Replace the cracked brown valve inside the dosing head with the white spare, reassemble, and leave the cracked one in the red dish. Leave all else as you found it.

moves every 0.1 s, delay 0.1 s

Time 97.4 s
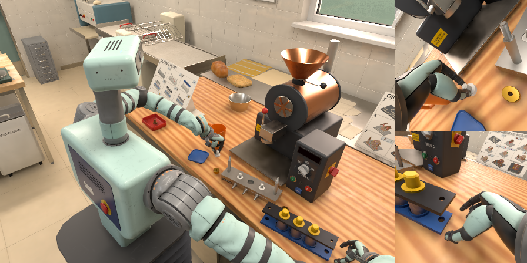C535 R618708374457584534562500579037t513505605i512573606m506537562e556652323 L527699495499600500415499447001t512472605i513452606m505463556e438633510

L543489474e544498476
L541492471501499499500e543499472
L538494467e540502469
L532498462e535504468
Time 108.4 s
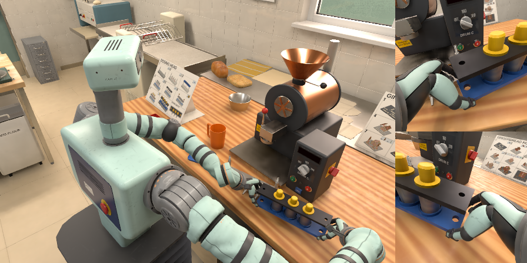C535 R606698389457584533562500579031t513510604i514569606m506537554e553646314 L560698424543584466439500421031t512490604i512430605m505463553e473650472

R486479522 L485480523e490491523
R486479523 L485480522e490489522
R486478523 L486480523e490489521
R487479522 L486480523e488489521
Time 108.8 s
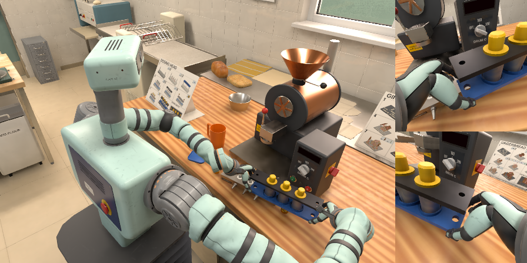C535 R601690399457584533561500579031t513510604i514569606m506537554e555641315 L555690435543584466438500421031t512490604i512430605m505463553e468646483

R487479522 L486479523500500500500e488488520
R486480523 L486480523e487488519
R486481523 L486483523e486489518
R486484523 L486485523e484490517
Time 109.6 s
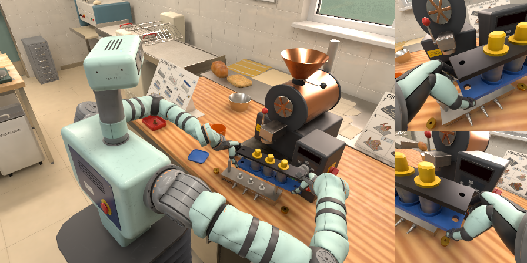C535 R590678421457584533561500579031t513510604i514569606m506537553e561636322 L544678456543584467439500421031t512490604i512430605m505463553e454637501

R484500526 L484501526e478498513
R485501525 L485501526e478498512
R486502523 L485503523e480499510
R489501517 L488502517e485498507
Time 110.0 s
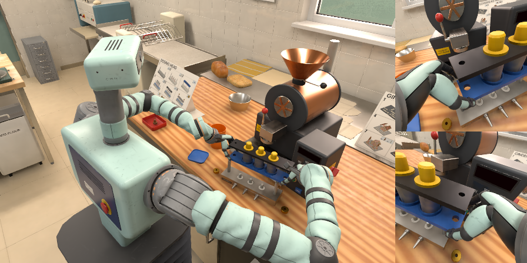C535 R584679433457584533561500579032t513509604i514569606m506538553e564639330 L538679468543584467439500421031t512490604i512430605m505463553e444636507

R492499510 L492499511
R496498504
R498497500 L498498500
hold
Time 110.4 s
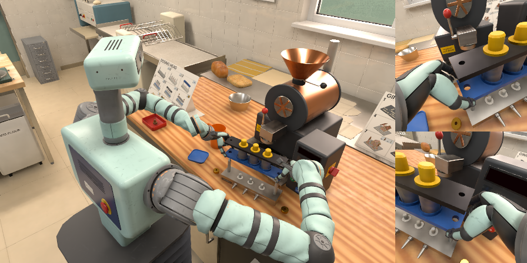C535 R581681438457584533561500579032t514509604i514569606m506538553e565641334 L535680473543584467439500421031t512490604i512430605m505463553e439636509

hold
hold
R497497499 L497499500
R496498498500500499500 L497500499500501499500
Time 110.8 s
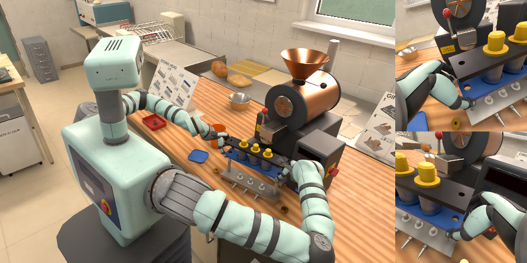C535 R581681438457584533561500579032t514510604i514569606m506538553e565641334 L535680473543584467439500421031t512490604i512430605m505463553e439636509

R497500498 L497501499
R498502498 L498502499
R498503499499500500500 L498503499
R499502500 L498503500
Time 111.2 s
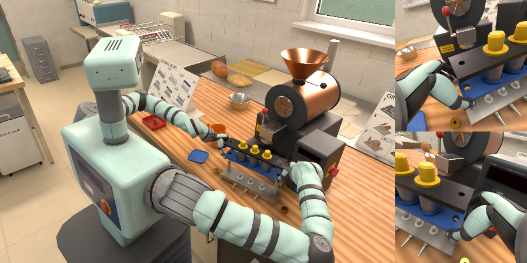C535 R580682437458584533561500579032t514509604i514569606m506538553e564641333 L535682473543584466439500421031t512490604i512430605m505463553e439637509

R499502500 L498503500
R498503499 L498503500
R498502499 L498502500
R498502499 L498502499
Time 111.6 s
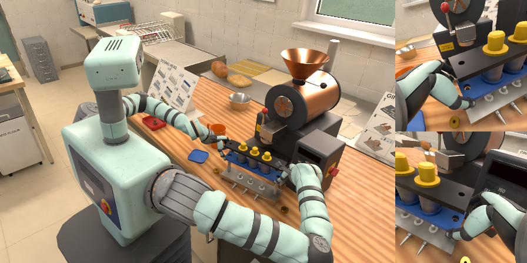C535 R581684437457584532561500579032t514509604i514569606m506538553e564643333 L535685473543584466439500421031t512490604i512430605m505463553e438639509

R498502500 L498503499
R498502500 L498503500
R498503500 L498502501
R498503500 L498502500
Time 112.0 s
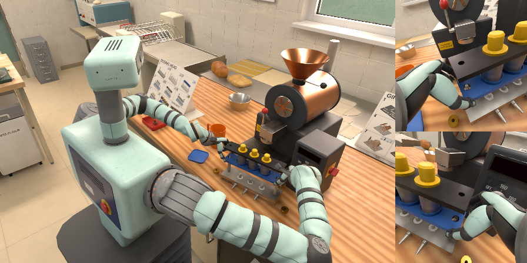C535 R580687437458585532561500579032t514509604i514569606m506538553e564644334 L535687473543584466439500421031t512490604i512430605m505463553e438641508

R499501500 L498502500
R499501500 L498502501
R498500500
R497499500 L497499500
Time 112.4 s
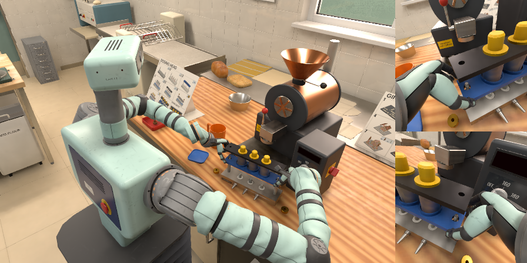C535 R581689438457584532561500579032t514509604i514569606m506538553e563645334 L535689473543584466439500421031t512490604i512430605m505463553e438642508

R497498499 L496499499
R497498498 L497499498
R498498498
R499498498 L499498499
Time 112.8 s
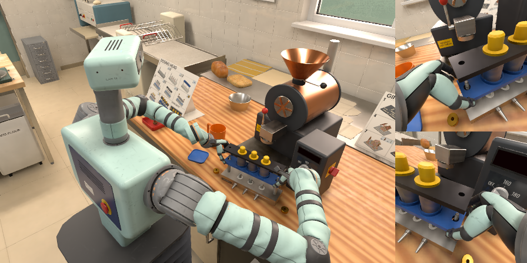C535 R580689437458585533561500579032t514510604i514570606m506538553e563645334 L534690473543584466439500421031t512490604i512430605m505463553e438642508

R500498499 Lt504469492
R500499500 L499499500
hold
R498499500 L498499501
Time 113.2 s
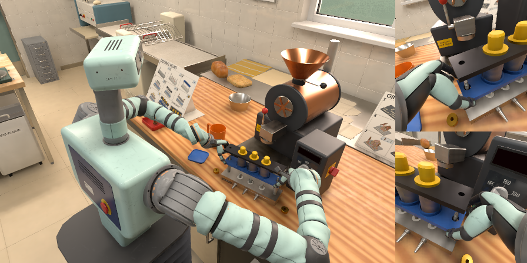C535 R581690437458585532561500579032t514510604i514570606m506538553e563646334 L535690473543584466439500421031t513490604i512430605m505463553e438643508

R497500500 L498500501
R497501500 L497502500
R498502500 L497502499
R498503499 L498502499499500500500
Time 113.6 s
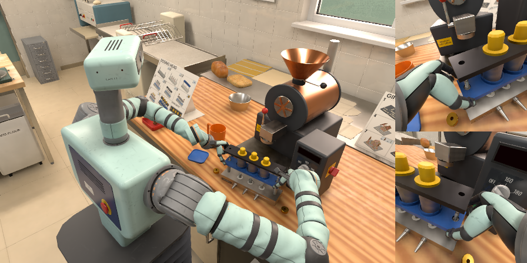C535 R580691437457585532561500579032t514510604i514570606m506538553e563646334 L535692473543584466438500421031t513490604i512430605m505463553e438644508

R498502499 L499503500
R498502499 L498503500e502500499
R498502500499500501500 L498502499
R498502500 L498502500
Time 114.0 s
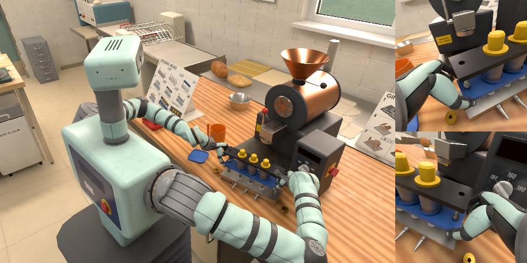C535 R580693437457584532561501579031t514510604i514570605m506538553e562648334 L535694473543583466438499421031t513490604i512430605m505463553e438644507

R498502499 L498502500
R498502499 L498502500
R498503500 L498503500
R498503500 L498503500
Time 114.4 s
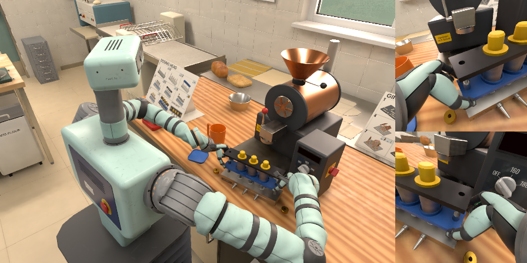C535 R580696437457584532561502579031t514510604i514570605m506538553e562649335 L535696473543583465438499421031t513490604i512430605m505463553e438646507

R499502499 L498502500
R499502499 L498502500
R498502500 L498503500
R498502500 L498503500500500500500
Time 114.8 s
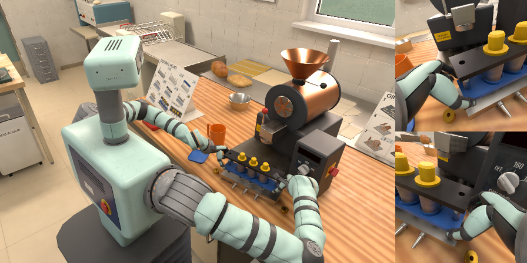C535 R581698437457584532561502579032t514510604i514570605m506538553e562650335 L535698473543583465438499421031t513490604i512430605m505463553e438647506

R498501499 L498501499
R498501499 L498501499
R498501500 L498501500500499500500
R498501500 L498501500
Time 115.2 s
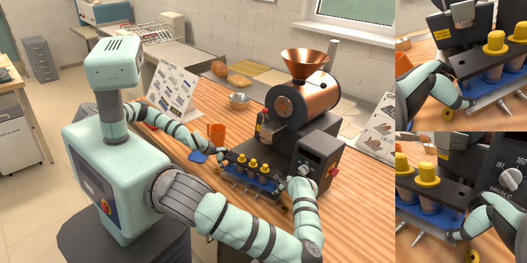C535 R581700437457584532561502579031t514510604i514570605m506538553e561651336 L535700473543583465439499421031t513490604i512430605m505463553e438648506

R498501499 L498502500
R498502499 L498503500
R498503499500500499500 L498503500501500499500
R498503499 L498503500
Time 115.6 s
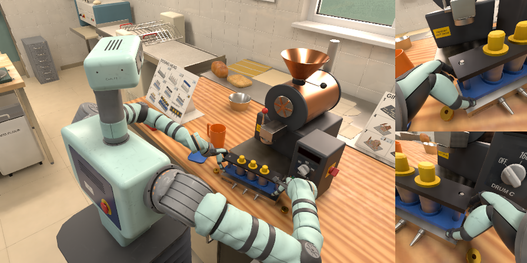C535 R580702437457584532561502579031t514510604i514570605m506538553e561652336 L535702473543583466439499421031t513490604i512430605m505463553e437650505

R499503499501500499500 L498502500
R499503499 L498502499
R498502499 L498503499
R498502500 L498503500e502500499
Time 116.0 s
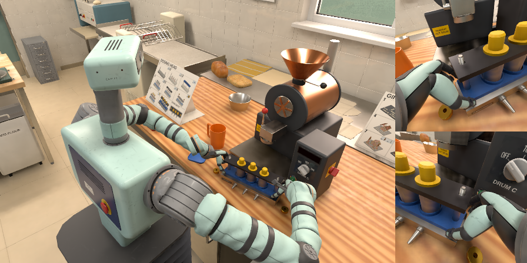C535 R581704437458584533561500579031t514510604i514570605m506538553e560654336 L535705473543584466439500421031t513490604i512430605m505463553e437652504

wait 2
Lt502469492
hold
R498498500t503523496i501477496 L499499500t501476496i502524496
Rt501508500i500492500 Lt501492500i501508500
Rt500499500i500501500 Lt500501500i500499500
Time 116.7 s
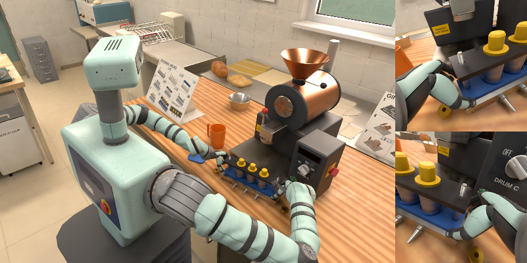C535 R580706437458584533561500579032t514510604i513570605m506538553e560655336 L535706473543583466439500421031t512490604i512430605m505463553e438652504

Rt500499500 Lt500501500i500499500
Rt501499500i501501500 Lt500501500i500498500
Rt501498500i501502500 Lt500502500i500498500
R499498499t501497499i501503500 L498499500t500504500i500496500
R501496498i500503500 L496497501i500496500
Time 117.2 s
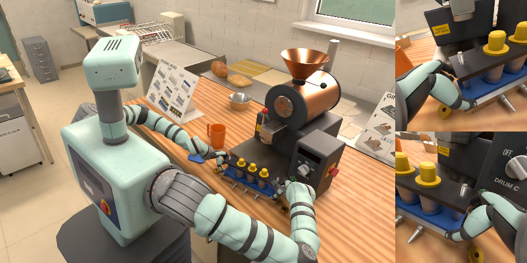C535 R580705437458584533561500579036t514507604i514573606m506538553e560655337 L535706473543583466439500421035t513493604i512428605m505463553e438652504

R503494497t499496500i499501500m500499503 L494494504
R506491495t499499501i499498500m500499506 L491490507501500500500i500500499m500501503
R509488492499500498500t499505501m500499509 L488486509502499502500t500497500i500502500m500501509
R508488489495500493500i499496500 L487487508504497507500t500495500i500505500
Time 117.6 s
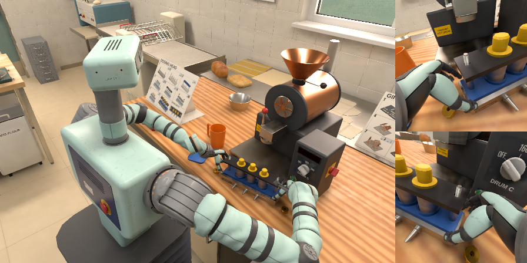C535 R582704436458585532561500579040t514503604i513575606m506537555e560653336 L533704475543584467439500421040t512496604i512424605m505463554e435650506

R506490487491500489500t499504500i499496500 L488490506507494513500i500506500e513482503
R502493485488500485500t500503500i500496500 L489493503510491518500t500496500e524482498
R499495484486499481500i500496500 L490496501512489521500t500497500i500505500e532485492
R498496484486499480500t500503500i500496500 L490497501512489522500t500497500e536486487
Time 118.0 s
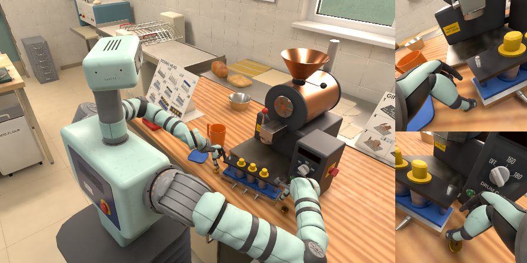C535 R586700430472594521561500579032t513509605i512570606m506537562e562646332 L527700478530593479446498416032t512492604i512430605m505464562e440643507

R498497486487500482500t500503500i500496500 L491497501511490521500i500503500
R499497490490500487500t500513498i501487498m500500498 L493497501509492516500t501488499i501512499m500500499
R498497494493500492500t500502500i501497500m499500500 L496497500506495510500t500499500i500502500m500500501
Rt500498500i500503500 L497498500503498505500i500497500
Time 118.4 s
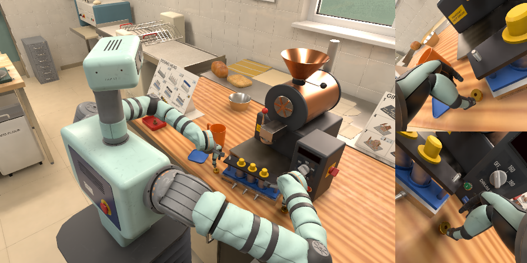C535 R587700423497600503561500579024t513514604i513563605m506537562e563643331 L523700479504600497460499408025t513487604i513436605m505464562e452638502

Rm500500501 Lt500504500m500500501
Lt500502500
Li500499500
Rt500501500i500499500 L499499499t500498500i500502500
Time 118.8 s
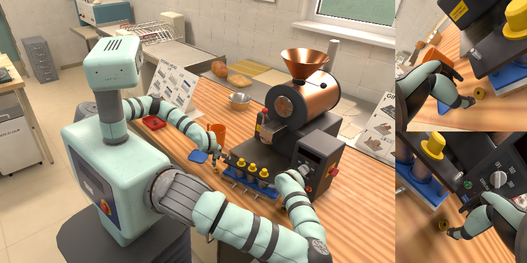C535 R586700422500600500561500579027t513512604i513566605m505537562e563643331 L522700479500600500462500408026t513488604i513433605m505464563e454638501

R499502499t500507500i500494500 L499502499t500494500i500504500m500500499
R499506500t500502500i500498500 L499506500t500498500i500502500
R499512500t500507499i500494499 L498512500t500495500i500505500
R499517500t500498500i500502500 L498517500t500501500i500500501
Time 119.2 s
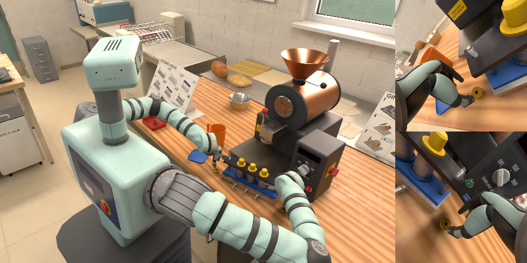C535 R587702422500600500561500579021t513516605i513563605m505537562e563644331 L523702479500600500462500408022t513484604i513436605m505464562e454639500

R499518500t500498500i500502500 L499518500i500499500m500500501
R498516500 L499517500
R498513500 L498513500
R498509500 L498510500
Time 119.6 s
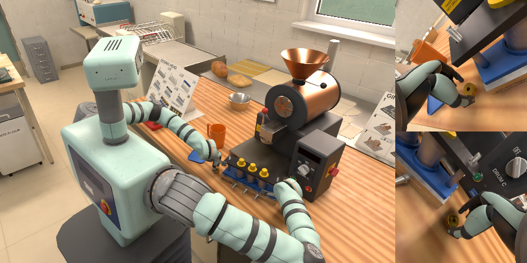C535 R587711422500600500561500579023t513515604i513564605m505537562e561649332 L523710479500600500462500408022t513485604i513436605m505464563e454644498

R499506500 L498506500
R499503500t500503500i500498500 L499502500t500497500i500502500
Rt500509500i500492500 L499500500t500492500i500508500
Rt500511500i500489500 Lt500489500i500511500
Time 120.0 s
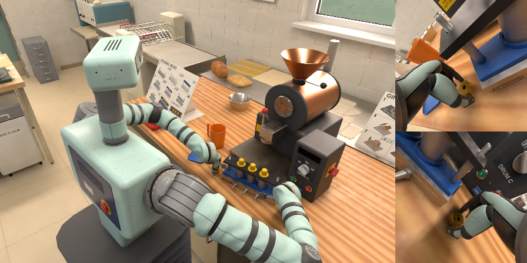C535 R587714422500600500561500579021t513516604i513563605m505537562e560651333 L523713479500600500462500408021t513484604i513437605m505464563e454646497

Rt500503500i500498500 Lt500497500i500502500m500500499
Rt501507498i501493498m500500499 Lt501493498i501507498m500500498
Rt501514496i502486496m500500497 Lt501486496i502514496m500500497
Rt502518495i503483495 Lt502482495i503517495
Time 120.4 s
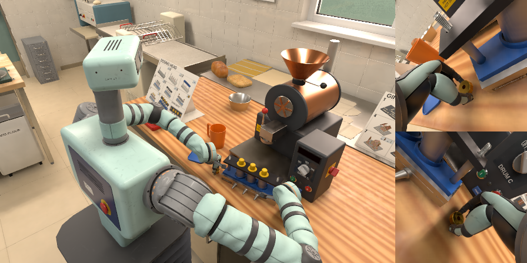C535 R587713422500600500561500579015t513521604i513559605m505537561e560651333 L522713479500600500462500408014t513479604i513442605m505464561e454646497

Rm500500497 Lm500500497
R498495500t501518495i502482495m500500497 L499496500t501482495i502518495m500500497
R498492500500499500500t501512497i501487497 L499493500
R499484501500494500500t501507498i500492498m500500497 L499486500500499500500m500500497
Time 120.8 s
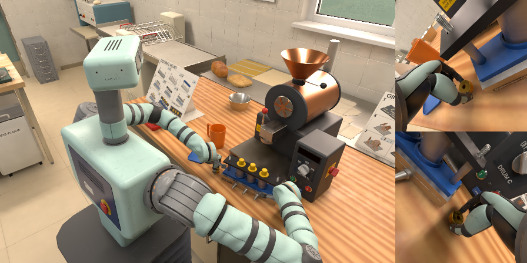C535 R587713422500600500561500580013t513522604i513558605m506537557e561651333 L523713479500600500462500408013t513478604i513442605m506463558e454646497

R500475503500486500500 L500478500500497500500
R500467505500477500500m500500498 L502468500500494500500
R500462506500470500500t501511498i501491498m500500498 L504459499500492500500t502482494m500500498e511475501
R499459507500467500500t500513497i501489497 L506456496500491500500
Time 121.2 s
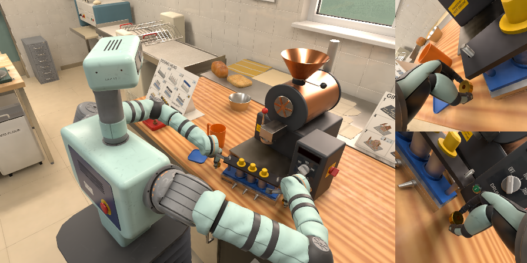C535 R587702424500600499537501593014t513521604i513558605m506537555e564642332 L524702479500600500468500405013t513478604i512442605m506463555e455641498

R497459508500466500500t501515497i502487497m500501498 L508456494500490500500
R494462510500465500500t501516496i502485496 L512457491500489500500i503518494m500499498
R491466513500465501500t502517495i503483495 L516462489500489501500
R488473519500466501500t501518494i502482494 L520474487500489501500
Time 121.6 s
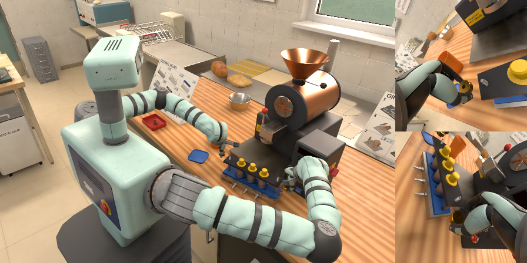C535 R586685428501600499486501599013t513522604i513558605m506538553e567633336 L529683476500600500483500401013t513478604i512442605m506463553e463628496

R485480523500467501500 L521486487500490500500
R485487521500473500500 L512493492500494499500
R488493517500481500500 L502497498
R491496510500490500500
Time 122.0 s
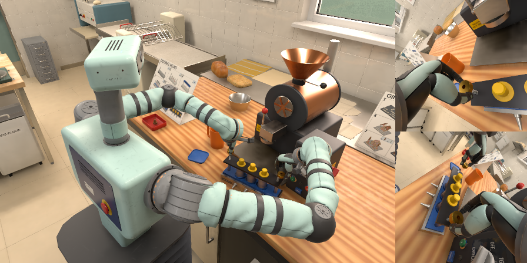C535 R581679437500600500445500583013t513522604i512558605m506538553e569635350 L536678472500600500495500400013t513478604i512443605m506462552e472621487

hold
hold
L499498498
hold
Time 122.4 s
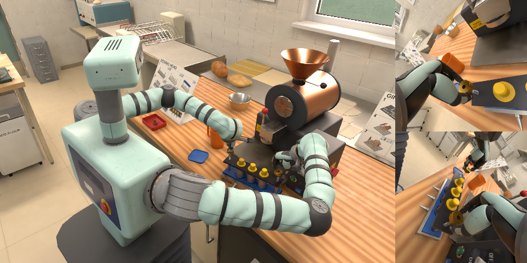C535 R579678439500600500440500580013t513522604i512558605m506538553e570635354 L536678472500600500494500400013t513478604i512443605m506462552e472621487

hold
R499499501
Lt500482495
hold
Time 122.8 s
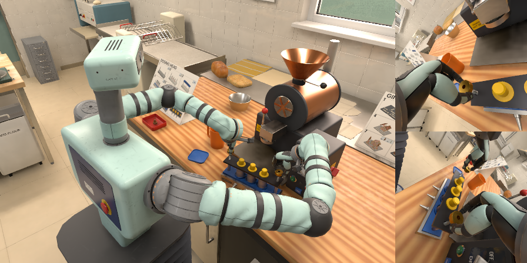C535 R580679439500600500441500580013t513522604i512558605m506538553e570635354 L536678472500600500494500400013t513478604i512443605m506462552e472621487

hold
hold
R499499500 L498500500
R499500499 L497502500
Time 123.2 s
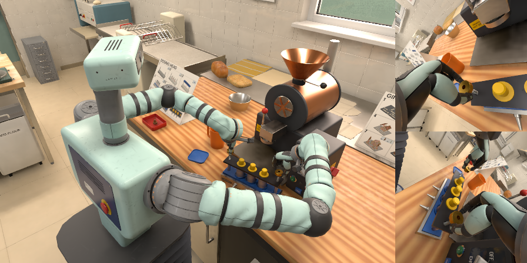C535 R580679439500600500441500580013t513522604i512558605m506538553e570635354 L536678472500600500494500400013t512479604i512443605m506462552e472621487

R498501499 L496503500
R498502499 L497503500
R498504499 L498503500
R499504500 L498504499
